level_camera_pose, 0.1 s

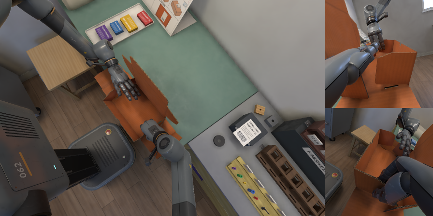R -26 761 61, -7 100 -6, -55 1 83, 0, tips 17 38 123, 24 52 125, 6 52 125, -13 47 121. L -164 790 260, 2 80 -60, -73 42 54, 28, tips 58 -103 74, 33 -143 96, 6 -153 101, -22 -142 100. Base. Camera 1595, 5 97 23, 100 -6 0
R493690265493600494445501583000t500500500i500500500m500500500r500500500 L459698315502580440427542554028t500500500i500500500m500500500r500500500 B500500500

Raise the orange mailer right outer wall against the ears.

R495693266487599489442501581000t503522491i499486494m500493496r500501500 L458698315501580440427542554028t499500500m500499500r500498498
